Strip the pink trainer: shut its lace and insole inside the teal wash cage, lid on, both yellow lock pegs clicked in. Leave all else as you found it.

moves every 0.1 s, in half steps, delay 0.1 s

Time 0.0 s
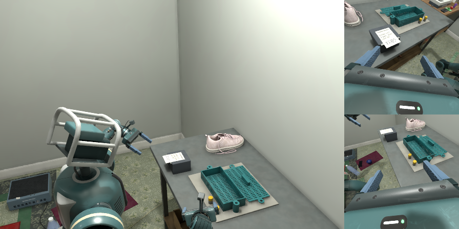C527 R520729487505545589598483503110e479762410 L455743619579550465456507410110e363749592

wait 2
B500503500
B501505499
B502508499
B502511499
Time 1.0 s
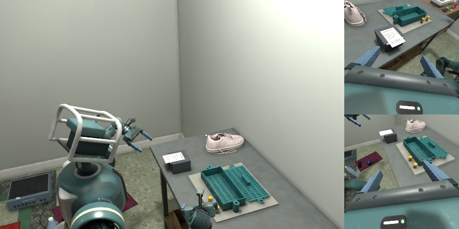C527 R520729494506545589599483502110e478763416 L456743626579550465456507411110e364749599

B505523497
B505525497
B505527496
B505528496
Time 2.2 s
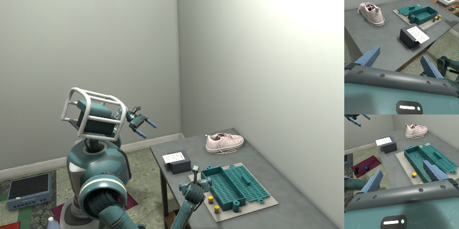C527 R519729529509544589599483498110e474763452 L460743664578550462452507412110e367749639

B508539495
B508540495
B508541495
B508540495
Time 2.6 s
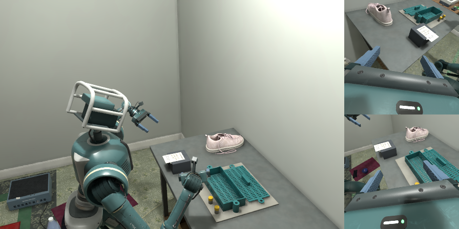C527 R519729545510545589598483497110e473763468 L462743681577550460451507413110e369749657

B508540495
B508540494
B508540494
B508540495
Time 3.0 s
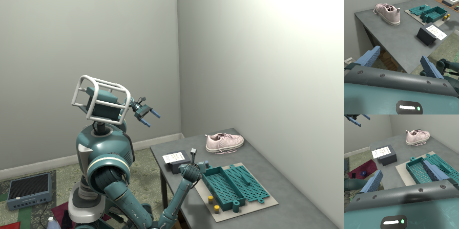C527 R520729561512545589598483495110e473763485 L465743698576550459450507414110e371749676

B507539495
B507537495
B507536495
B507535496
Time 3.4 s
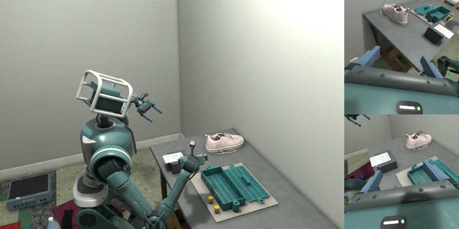C527 R520729578513545589598483494110e472763505 L467743715576550458448507415110e373749697

B507534496
B506532496
B506531496
B506529496
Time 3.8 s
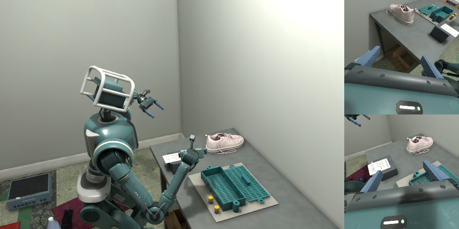C527 R521729589514545588598483493110e472763515 L469743727575550457447507415110e375749708

B505527496
B505525496
B504522497
B504520498
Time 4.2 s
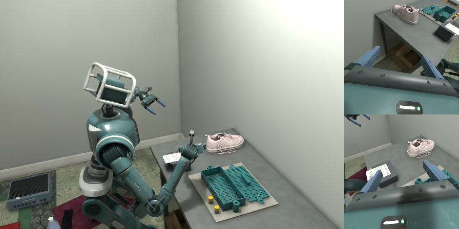C527 R521729601515545588598483491110e471762528 L472743739575550456446506416110e377749723

B503518498
B503516498
B503513498
B502510498
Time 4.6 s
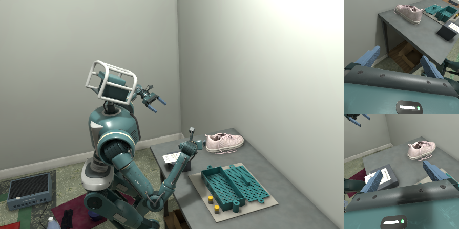C527 R522729606516545588598483491110e471762534 L473743746574550456446507416110e378749729

B501507499
B501505500
hold
hold
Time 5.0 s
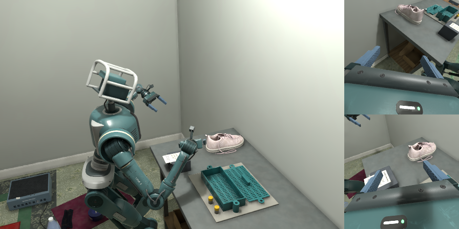C527 R522729609516545588598483491110e471762537 L473743748574550456446507416110e379749733

hold
hold
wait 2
R504500501499500498500
R512498505500502492500
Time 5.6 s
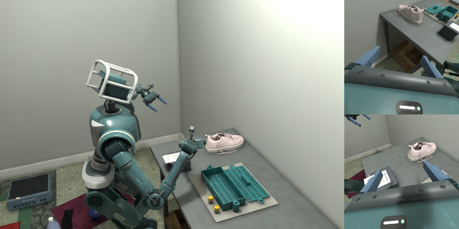C527 R522729609516545588598483491110e471762537 L474743748574550456446507416110e379749733

R523494508500504485500
R536490510498504478500
R548488513495506470500e515488502
R558484514494506460500e517486501
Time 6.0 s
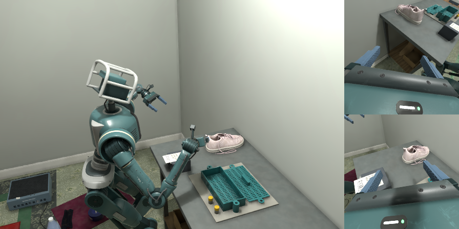C527 R528728611524543587595470489110e473762538 L474743748574550456446507416110e379749733

R569480515490508453500e520484504
R576476517486510446500e523482508
R582468517483510436500e525480507
R588460516476510428500e528476508
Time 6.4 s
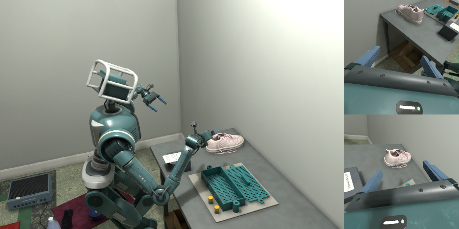C527 R543723614544538582577437488110e477758539 L474743748574550456446507416110e379748733

R589452513470512419500e528474510
R588442514464512413500e528472510
R582430515455512405500
R572418518447514399500
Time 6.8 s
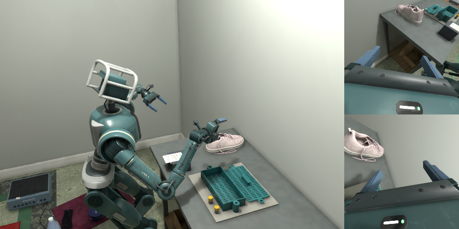C527 R564710618571518568518402508110e485750542 L474743748574550456446507416110e379749733

R559410522438514391500
R544404529431516389500
R528400538423518383500
R507400550418518378500
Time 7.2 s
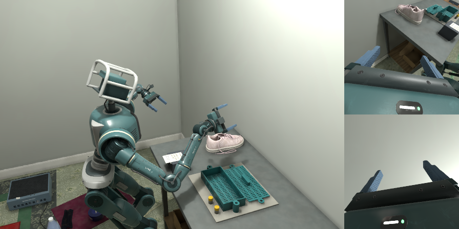C527 R575690624580486558449434555110e492741545 L474743748574550456446507416110e379749733

R485408561415518377500
R467422572412520374500
R454442583410520372500
R445466589409518370500
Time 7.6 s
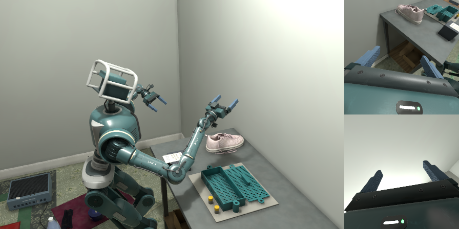C527 R570674637565460565439524576110e497733546 L474743748574550456446507416110e379749733

R439494591409514370500
R440524587412512372500
R448548576412508374500e513448509
R460572562414502380500e512442505
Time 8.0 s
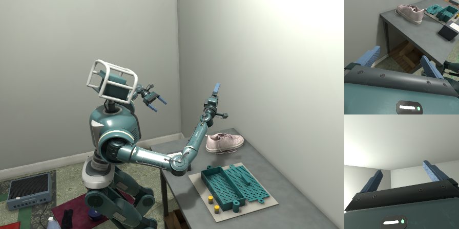C527 R557676658531468590521594526110e501720550 L474743748574550456446507416110e379748733

R473588543418496385500e510444505
R488600524419492390500e506452505
R503602503420488401500e504454505
R516600485423486410500
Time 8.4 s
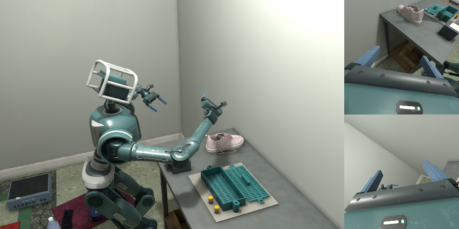C527 R553693664516503599580557485110e502711551 L474743748574550456446507416110e379749733

R526594469426484420500
R533582457431482431500
R537568449437484442500
R538556445444486452500
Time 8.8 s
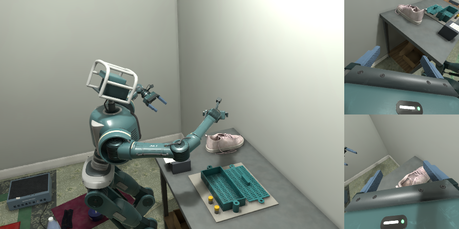C527 R559713657519544587598494482110e503703552 L474743748574550456446507416110e379749733

R534542446449486461500
R531532449457488469500
R525522457466492477500
R519516465475494485500
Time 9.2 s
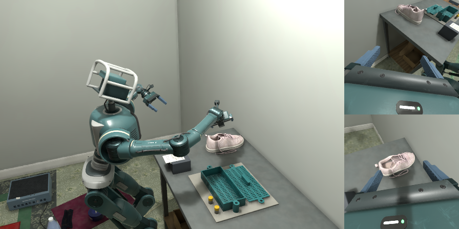C527 R566721647528566570593463498110e502696552 L474743748574550456446507416110e379749733

R511508480485496492500
R504504493
hold
R500500500500500500500
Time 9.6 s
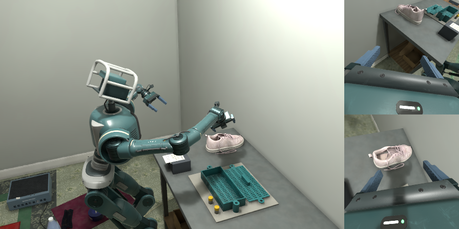C527 R568723643530571564591458504110e502694552 L474743748574550456446507416110e379749733

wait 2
Le510510497
Le523526493
Le533534490
Le536534489
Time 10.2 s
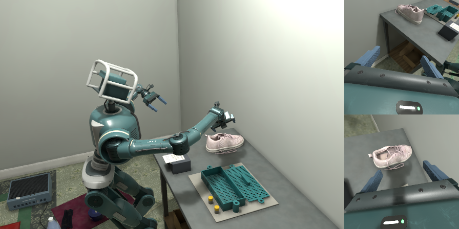C527 R568723643530571564590458505110e502694552 L474743748574550456446507416110e381751732

L498500501e538534489
L503500495501500502460e533526492
L514500483503500503460
L526498469504502505460
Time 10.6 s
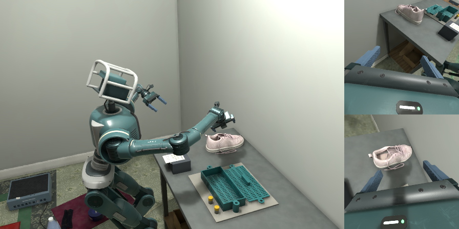C527 R568723643530571564591458505110e502694552 L474743748574551456446507416101e389758730

L541496454507502508460
L553494440508502512460
L562492429508502514461
L565492424508504514500
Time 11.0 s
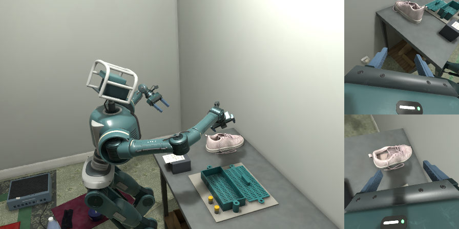C527 R568723643530571564591458505110e502694552 L482742739570557457444507417070e391756733

L567494424510504514500
L567496424510502514500
L567498424508502514500e562438548
L562500429508502514500e568432545
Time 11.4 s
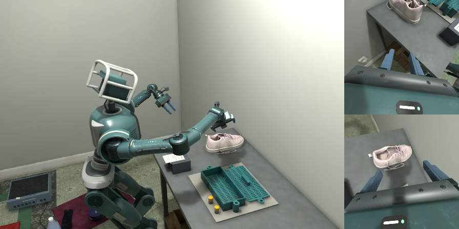C527 R568723643530571564591458505110e502694552 L498741720562568461441507419040e403742746

L552500443507502510500e557430537
L541500454505502509500e546432530
L538500459504502507500e549448519
Re500506500 L539500461504500507500e559468508
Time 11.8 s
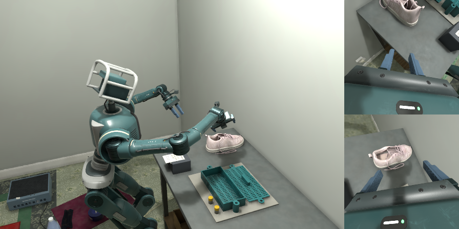C527 R568723643530571564591458504110e502694552 L507741709556574463439506421040e412731752

L537502462504500507500e567502495
L536502460504502507500
L542504452505502509500
L555506440506504513500
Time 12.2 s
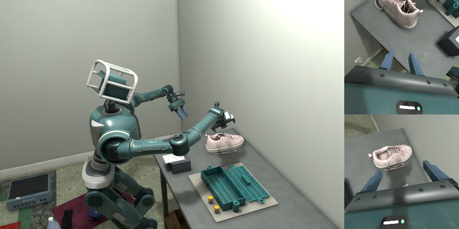C527 R568723643530571564591458504110e502695553 L516741699550579465438505422040e432732749

L564508429508504514500
L566508422508504514500
L566510422508504514500
L565512424508504514500
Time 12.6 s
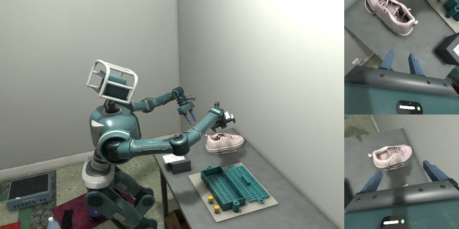C527 R568723643530571564591458504110e502695552 L528743685542585468435503424040e451735739

L562514427508504514500
L557514433506504513500
L550512443505502511500
L536508460504502507500
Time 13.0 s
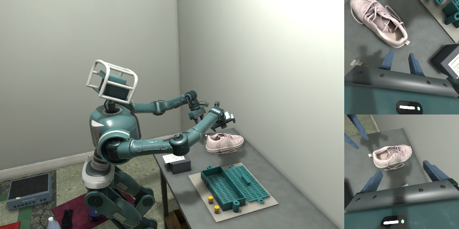C527 R568723643530571564591458504110e502695552 L541745670531591473433501426040e470732723

L524504474503502503500
R500500500 L511502488
hold
hold
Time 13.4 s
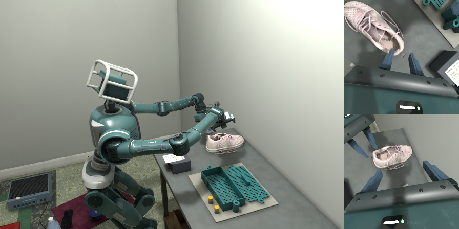C527 R568723643530571564591458505110e502695552 L547746663528593475432500427040e476729716

hold
hold
L505516496
L512532492
L517548489499502502500
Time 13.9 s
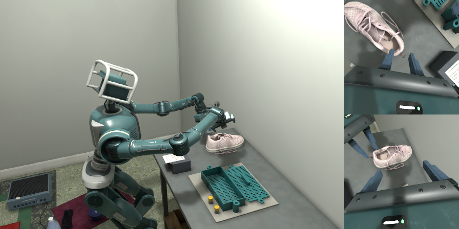C527 R568723643530571564591458505110e502695552 L547747663528593475432501427040e476730716

L517554487
L513550488
L510540491
L505522496
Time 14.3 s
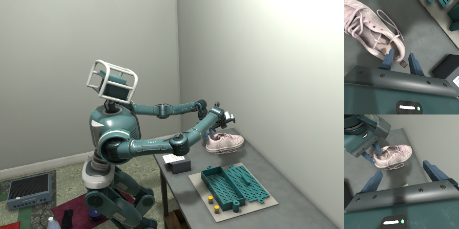C527 R568723643530571564591458504110e502695552 L551759660526593474431499427040e476734713

hold
hold
L500498500499500498492
hold
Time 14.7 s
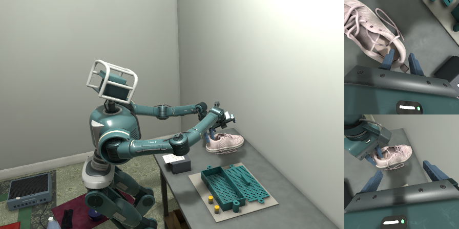C527 R568723643530571564591458505110e502695552 L551761660527593474431499428040e476735713

L500500500
L500500500500500500492
hold
L500500500501500502492
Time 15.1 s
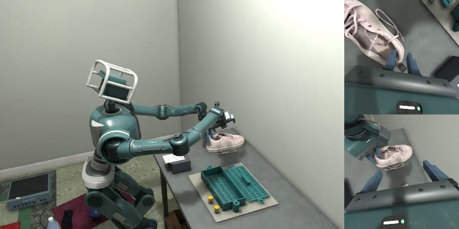C527 R568723643530571564591458504110e502695552 L551761660527593474431500428028e476735713

hold
L500502500500500500500
hold
hold
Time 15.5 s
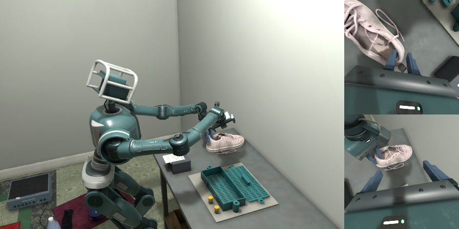C527 R568723643530571564591458504110e502695552 L551761660528593474431500428028e476735713

L484500501501502502500
L466500500501506502500e483516513
L448502499499508502500
L437502498499508502500
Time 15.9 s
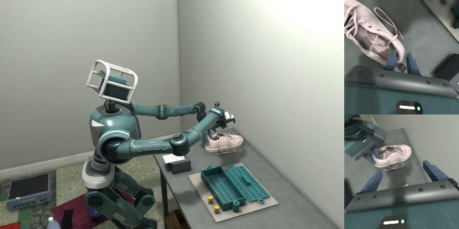C527 R568723643530571564591458505110e502695552 L547760660528593474429501430027e473737716

L430502498499510504500
R498502501498500501460 L430502496499510504500
R490508507497502503460 L430502496499508502500
R481514514494502508460 L437502498500508500492
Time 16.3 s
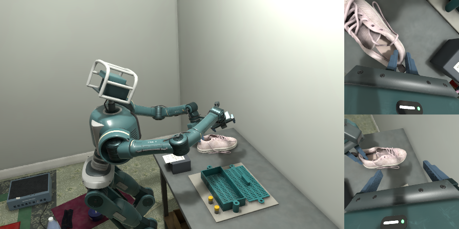C527 R568723643530571564591458505106e502695553 L534761660525593472425500434020e468739721

R485510513496500507460 L460502499
R495504506499500502460
R500500500500500500460 L499502498501500502494
R500500500500500500460
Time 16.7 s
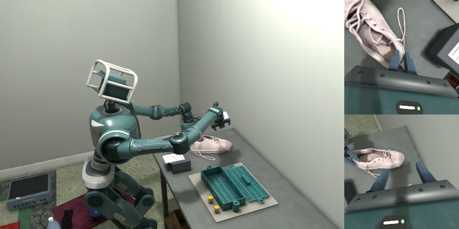C527 R566725645527574562592462505070e503695554 L526761659524593471422500437015e464741725

R500498500500500500460 L500502500500500500494
R500500500500500500460
R500500500500500500466
L500500500
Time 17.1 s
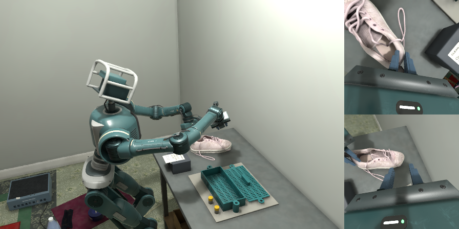C527 R565725645527574562592462505034e503695554 L526761659523593471423500437014e464741725

hold
hold
hold
hold
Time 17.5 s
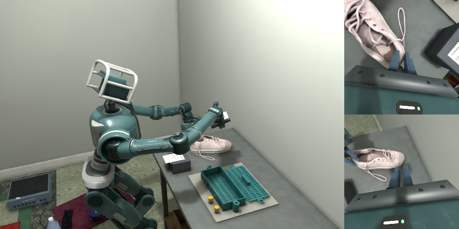C527 R566725645527574562592462505009e503695554 L525761659523593471423500437014e464741725

L485500498
R498502501 L470500496
R488508508495502506500 L457500494500498500500
R474520518491502513500 L450500494
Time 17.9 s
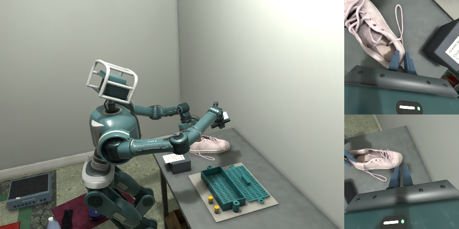C527 R565725645527574562592462505009e503695554 L521761659523593471423500437014e463741726

R455534532485504521500 L446500495
R442546542481506527500 L446500493
R429552550476508532500 L446500493
R424556552475508535500 L446500493502498499500
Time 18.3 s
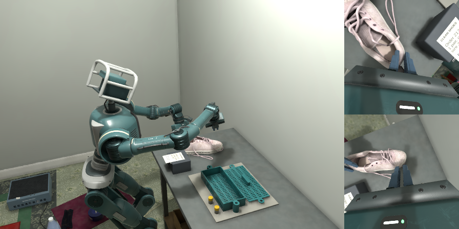C527 R555734653515584551598479505009e503694562 L510761658523593471423499436014e458743729

R426554551475508535500 L446502495
R433550547476508530500 L448502495
R448536536482506522500 L455502495
R463524523488502514500 L463502494
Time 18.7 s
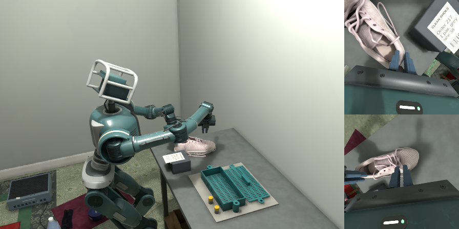C527 R540745663496594535600504501009e502695579 L498761656524593472424500435014e454743732

R482512510494502508500 L478502496
hold
R502500499500500500500
hold
hold
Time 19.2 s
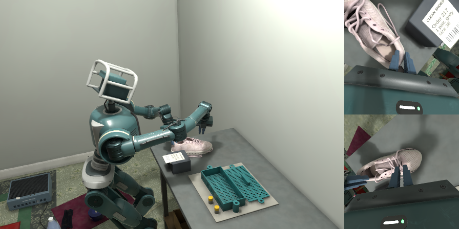C527 R536747665492595531600509500009e501697585 L495761656524593471424500435014e453744733

hold
R497512505498498501500
R495526510
R491540513496498499500
R491544511496498499500
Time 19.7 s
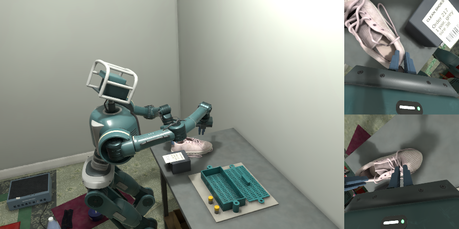C527 R536750667491595530600509501009e500698587 L495761656524593471424500435014e453744733

R491542511496496501500
R493532511498496501500
R495518506
hold
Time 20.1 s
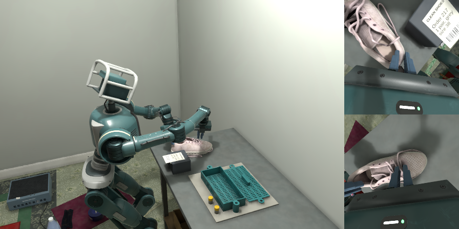C527 R534758669490596527600509503009e499702590 L495761656524593471424499435014e453744733

hold
hold
hold
R511504503
R521512506
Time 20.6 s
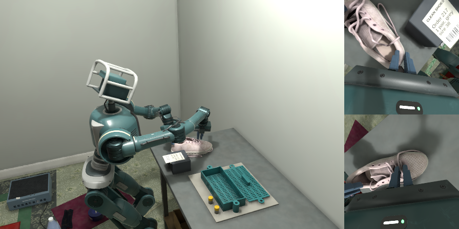C527 R534759669490596527600509503009e499703591 L495761656524593471424500435014e453744733

R516518506
R506520505
R496514501
R485506498
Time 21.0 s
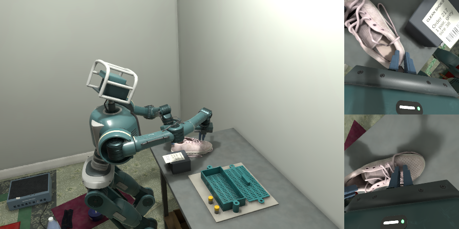C527 R537762670490596527600509503009e498705595 L495761656524593471424499435014e453744733

R482502497
R482502497
R489508499
R498512499
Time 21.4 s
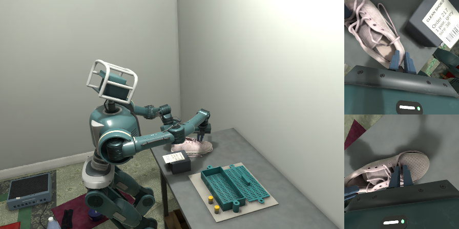C527 R534763670490596527600509503009e499705591 L495761656524593471424500435014e453744733

hold
hold
R501502502500500500491
hold
